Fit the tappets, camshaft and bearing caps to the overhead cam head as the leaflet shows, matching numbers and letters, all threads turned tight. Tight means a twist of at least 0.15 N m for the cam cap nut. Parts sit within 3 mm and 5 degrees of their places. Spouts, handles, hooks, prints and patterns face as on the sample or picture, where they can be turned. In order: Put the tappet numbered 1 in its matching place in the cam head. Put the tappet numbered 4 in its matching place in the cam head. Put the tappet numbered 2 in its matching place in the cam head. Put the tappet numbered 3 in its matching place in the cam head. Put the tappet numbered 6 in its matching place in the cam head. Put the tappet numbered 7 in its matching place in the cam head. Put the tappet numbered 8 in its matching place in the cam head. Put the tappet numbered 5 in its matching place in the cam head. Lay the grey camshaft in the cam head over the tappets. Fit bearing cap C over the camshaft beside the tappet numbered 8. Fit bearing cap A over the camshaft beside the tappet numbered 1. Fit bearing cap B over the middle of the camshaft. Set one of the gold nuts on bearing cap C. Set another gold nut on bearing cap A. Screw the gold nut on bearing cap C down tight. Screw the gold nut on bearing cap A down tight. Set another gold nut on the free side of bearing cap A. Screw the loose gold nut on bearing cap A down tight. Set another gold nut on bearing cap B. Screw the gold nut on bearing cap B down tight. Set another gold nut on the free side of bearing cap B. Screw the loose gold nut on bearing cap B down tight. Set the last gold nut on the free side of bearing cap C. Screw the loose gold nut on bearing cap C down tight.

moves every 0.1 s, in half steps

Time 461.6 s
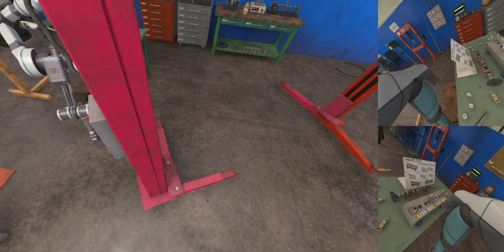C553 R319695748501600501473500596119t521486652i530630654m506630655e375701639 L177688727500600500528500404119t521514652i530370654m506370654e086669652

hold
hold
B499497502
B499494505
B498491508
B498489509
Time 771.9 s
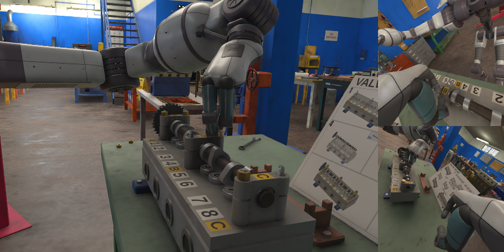C513 R555519283499600500544500590010t524537633i526580635m509554592e468498187 L517535382499600500532500595005t529460633i527425636m509445578e453514477

Lt499500500m500501504
Lt497499500m500501508
L503500501t496499500i500500499m500502509
L504500500500478500500m500500508
L503500501500440500500t498499500m500500506e455490540
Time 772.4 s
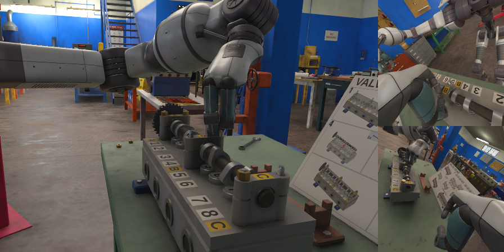C513 R555519283499600500544500590010t524537633i526580635m509554592e468498187 L517535382499600500526500597004t526460633i527424635m509447588e452514478

L500500504500414500500m500499504
L498498505499406498500t499499500
L499500503499406498500e438466544
L499498503499410498500
L498498501499426498500
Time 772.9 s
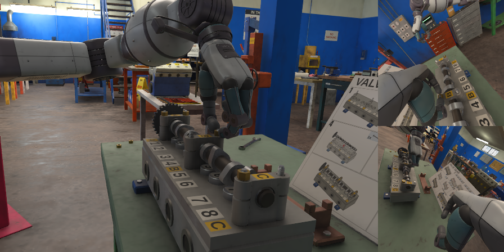C513 R555519283499600500544500590010t524537633i526580635m509554592e468498187 L517535383498600501447498585003t524459633i527424635m509446592e437507490

L500500500498458496500
Lm500500501
L500502500499498498500
hold
L500500500
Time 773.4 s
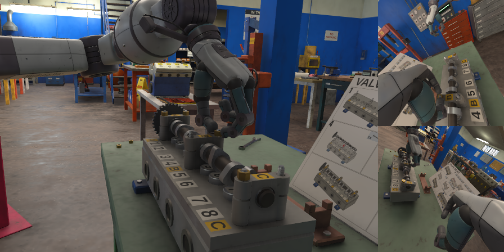C513 R555519283499600500544500590010t524537633i526580635m509554592e468498187 L517535383500600500432500573003t524459633i527424635m509446593e434505491

Li500502500
Li500505500
hold
Li501505500
Lt500498499i500501499
Lt501490495i502508495m500500498
Lt502482491i503515490m500501496
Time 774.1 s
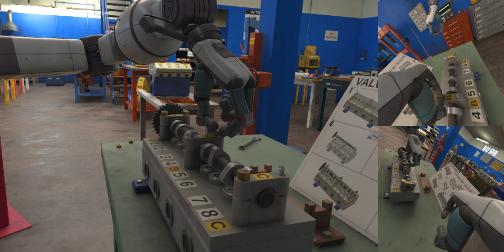C513 R555519283499600500544500590010t524537633i526580635m509554592e468498187 L518535383500600500432500574000t524457632i527429635m509446592e434505491

Lt503479489i504519488
Lm500500496
Lt503479489i504520488m500500496
Lm500500496
Lm500500496
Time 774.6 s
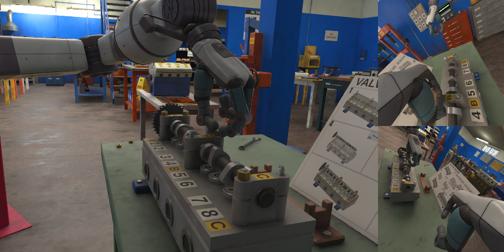C513 R555519283499600500544500590010t524537633i526580635m509554592e468498187 L517535383500600500432500574000t524456633i527429636m509446585e434505491

L500500500501508502500m500500496
L502500499500536500500
L501502497500560500500m500500497e524518485
L503502496500570500500
L502502495500572500500m500499498
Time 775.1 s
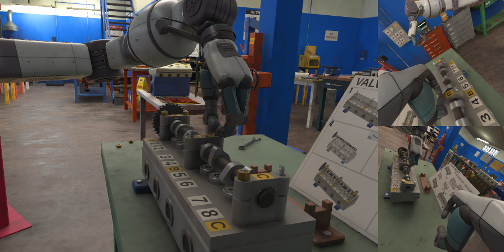C513 R555519283499600500544500590010t524537633i526580635m509554592e468498187 L518535383500600500469500595000t527456633i527429636m509446580e439508488

L502502495500572500500e547522466
L502502495500574500500m500498498
L499502494501574502500
L499502494501566502500e554508453
L498502496501538502500
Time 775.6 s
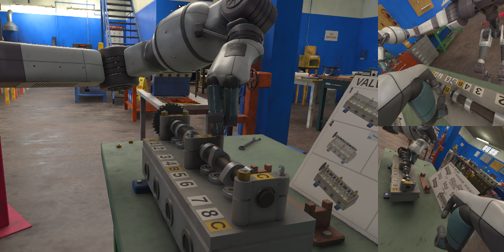C513 R556519283499600500544500590010t524537633i526580635m509554592e468498187 L518535382500600499530501596000t528456633i527429636m509444578e452513478

Lt499480489i505521486
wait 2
Lt499487493i503514491
Lt500497498i501504498
Lt500501500i500499500
hold
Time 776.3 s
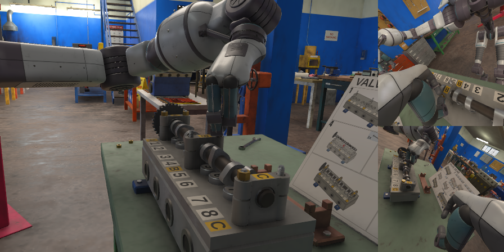C513 R555519283499600500544500590010t524537633i526580635m509554592e468498187 L518535381499600500531500595000t527457633i527429636m509444578e454513477

Lt501501500i500498500
Lt501501500
Lt501504500i499496500
L500502500t499509502i499492500m500501505
Lt498509500m500502509
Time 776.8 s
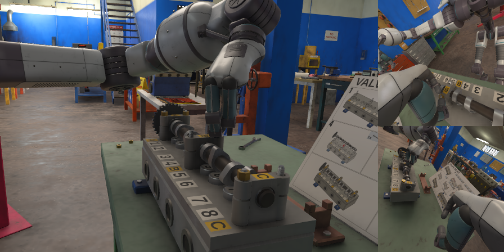C513 R555519283499600500544500590010t524537633i526580635m509554592e468498187 L518535381499600500531500595010t527464634i526422636m509445581e454513477

Lt497504500m500501510
Lt498499499i500499499m500501509
hold
Lm500500503
Lm500500502
L500496500
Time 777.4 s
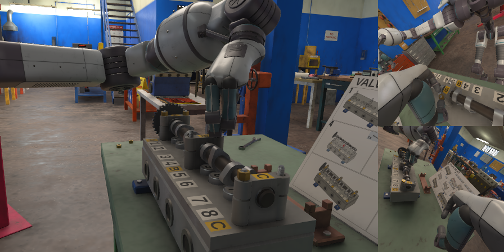C513 R555519283499600500544500590010t524537633i526580635m509554592e468498187 L518535381499600500531500595011t525464633i526420635m509446592e454513477

L500482500
L494464506500496500500
L472448519500486500500
L450444538500476500500e440470552
L432466554500470500500e412476569
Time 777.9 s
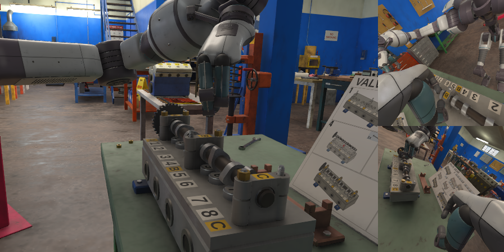C513 R556520283499600500544500590010t524537633i526580635m509554592e468498187 L513525385500600500522500598011t525464633i526420635m509446593e448508482

L421492565500470500500
L419512570500470500500
L424522570498470501500
L428528572498470501500e371512560
L428530574499472503500e367506552
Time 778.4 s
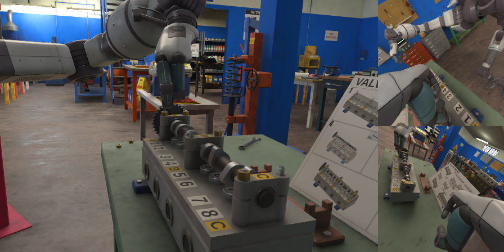C513 R555519283499600500544500590010t524537633i526580635m509554592e468498186 L492528404500600500493500600011t525464633i526420635m509446593e416510500

L432528577501472502500e366500542
L436528579500470500500
L439530582500470500500
L441532586501470502500
L446530585501470502500
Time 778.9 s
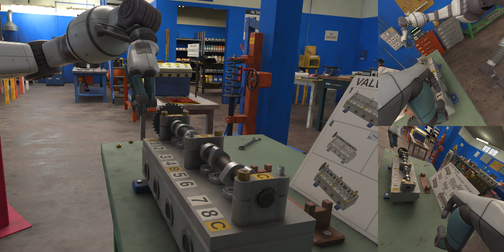C513 R555519283499600500544500590010t524537633i526580635m509554592e468498186 L475536425500600500466500594011t525464633i526420635m509446593e379510508

L449530588500470500500
L453528591500472500500
L457528593500472500500
L459530594500470500500
L462530595501470502500
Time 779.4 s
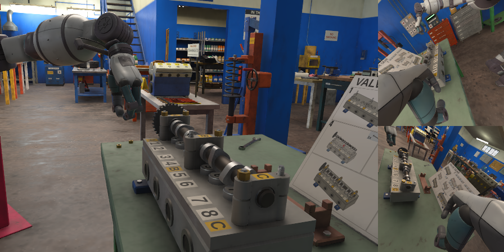C513 R555519283499600500544500590010t524537633i526580635m509554592e468498186 L462544449500600499442500581011t525464633i526420635m509446593e344506505

L465530596501470502500e413484476
L470530597502470499500e422488473
L474530600502470499500e430488474
L476532599502470499500e444484475
L478538595501470502500e453488480
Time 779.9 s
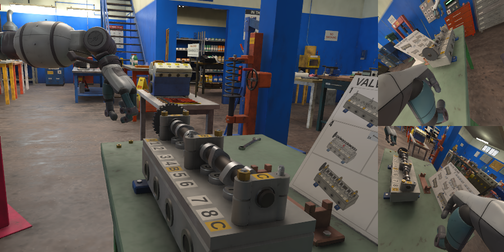C513 R555519283499600500544500590010t524537633i526580635m509554592e468498187 L454552476500600500421500562011t525464633i526420635m509446593e324501498

L483542584501474502500
L491542552502482499500
L498536522502490499500
L501520502
hold
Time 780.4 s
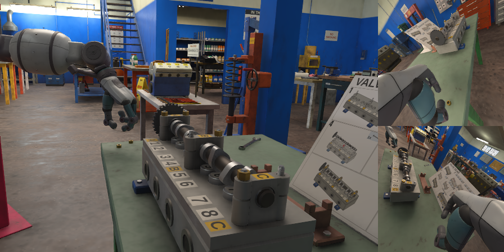C513 R555519283499600500544500590010t524537633i526580635m509554592e468498187 L451561488499600499413500550011t525464633i526420635m509446593e320500496

hold
hold
hold
L498506501500492500500
L498514501500484500500
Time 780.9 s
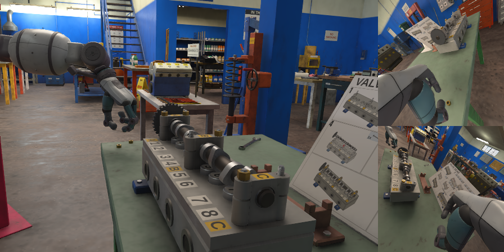C513 R555519283499600500544500590010t524537633i526580635m509554592e468498187 L451562488500600500411500546011t525464633i526420635m509446593e319500496

L496524502502474499500
L496530502502468499500
L497532499500466500500
L499534498500466500500
L500534500502472499500e493494495
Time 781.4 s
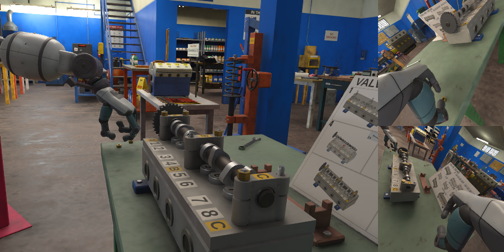C513 R555519283499600500544500590010t524537633i526580635m509554592e468498187 L451570488499600500402499519011t525464633i526420635m509446593e315496494

L500532500502480499500e492502498
L500524500
L500516500
L500510500
hold
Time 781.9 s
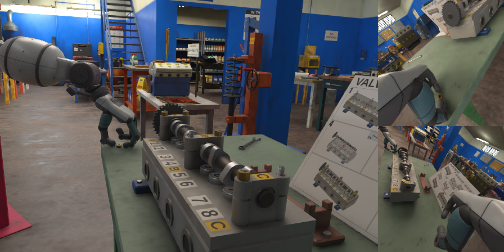C513 R555519283499600500544500590010t524537633i526580635m509554592e468498187 L451575488500600501401499513011t525464633i526420635m509446593e315497494

hold
L500498500t499499500i500501500
Lt499496500i500505500
L500498500
Lt500496500i500505500
Li500505500
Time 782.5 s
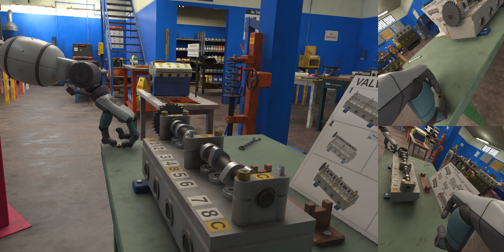C513 R555519283499600500544500590010t524537633i526580635m509554592e468498187 L451575488500600501401499513004t524460633i527425635m509446593e315497494

Lt500498500
Lt500498500i500505500
Lt500497500i500505500
L500496500t500501500i500501500
L499490498t500498499i500501499m500500499
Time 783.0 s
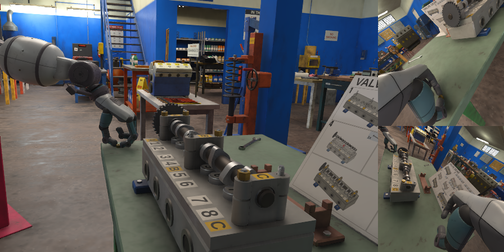C513 R555519283499600500544500590010t524537633i526580635m509554592e468498187 L451574488500600501401499513001t524459633i527429636m509446593e315497494

L501476497t501496498i501502498m500500496
L501460493500502500500t501494497i501504497
L501436477500506500500t501495498m500500496
L503420458500510500500t501495498i501505498m500500496
L506422438500512500500m500500496
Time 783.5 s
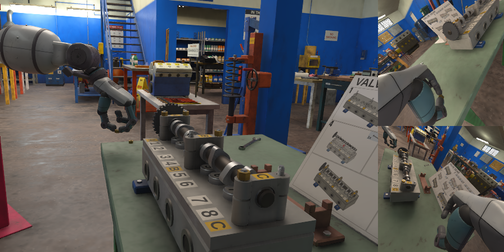C513 R555519283499600500544500590010t524537633i526580635m509554592e468498187 L451559482500600501402500518000t524458632i528430635m509446587e314496493

L509432423498512501500m500500496e514512509
L511442415498512501500m500500496e521516514
L516452410498512501500e535516520
L518460406498510501500t501495498m500500496
L522464405498510501500
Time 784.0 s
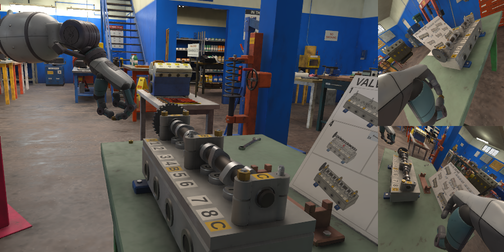C513 R555519283499600500544500590010t524537633i526580635m509554592e468498187 L455545458500600501404500528000t524458632i528430635m509446581e321499497

L526466405500512500500
L530470403500512500500i501505497m500498498
L535474404498512501500
L538476405498512501500
L542478405498512501500
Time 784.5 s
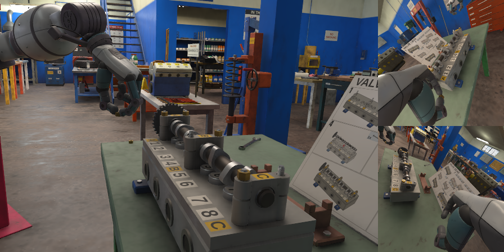C513 R555519283499600500544500590010t524537633i526580635m509554592e468498187 L464538432499600501408499538000t524458632i528430635m509444578e346506506

L545478406497510499500e637526520
L550480410499510498500e638520513
L551478412500512500500e648512501
L556478414500512500500
L559480414499512498500
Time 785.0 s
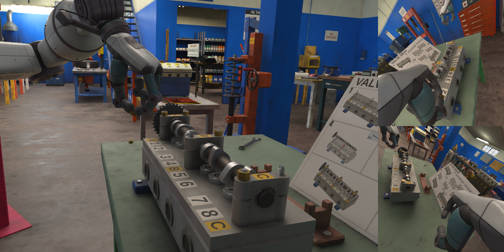C513 R555519283499600500544500590010t524537633i526580635m509554592e468498187 L478532408499600501412499547000t524458632i528430635m509444578e385511508

L561480418499512498500
L564478421500510500500e634498467
L568478423500510500500e628490459
L569478425499512498500e618492453
L572482428499512498500e608496452
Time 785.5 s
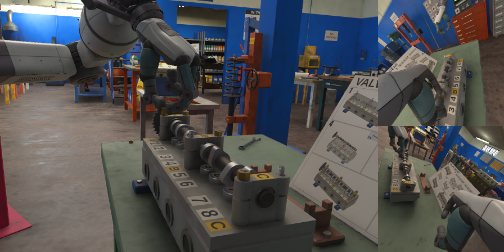C513 R555519283499600500544500590010t524537633i526580635m509554592e468498187 L496526387499600501418499557000t524458632i528430635m509444578e421510498

L571490433499510498500e595496452
L551508455499508498500e561506465
L526522477
L508516494499502498500
L500506500
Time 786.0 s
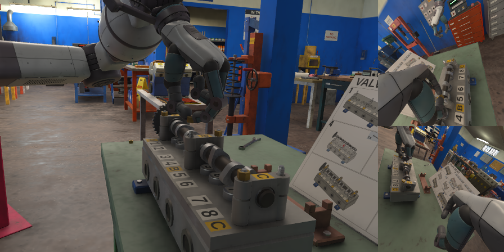C513 R555519283499600500544500590010t524537633i526580635m509554592e468498187 L506528379499600500421499561000t524458632i528430635m509444578e436512491

hold
hold
hold
hold
hold
L501508502
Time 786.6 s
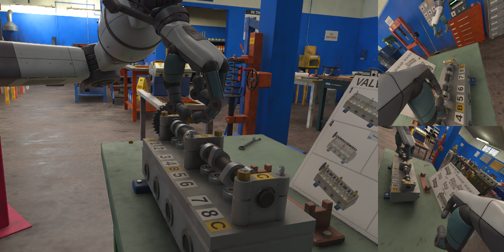C513 R555519283499600500544500590010t524537633i526580635m509554592e468498187 L506529379500600500421500561000t524458632i528430635m509444578e435512491

L504514503500498500500
L501516502
L500512500
L500508500
L500504500
